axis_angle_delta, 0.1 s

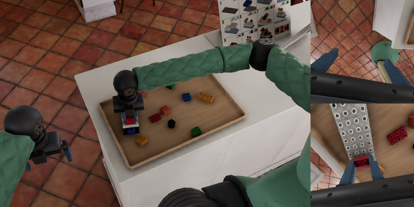R 607 281 72, 0 0 -100, -11 -99 0, 30. L 404 558 231, 0 0 -100, 0 -100 0, 110. Base. Camera -48 360 1033, 58 -16 -80, -26 -97 1

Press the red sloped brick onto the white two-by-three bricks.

right position: 0.1 0.0 -1.4; rotation: -0.18 0.98 0.08 0.3; gripper: 2.0
left position: 0.1 0.1 0.0; rotation: -0.50 0.87 0.04 0.1
base: 0.0 0.0 0.0
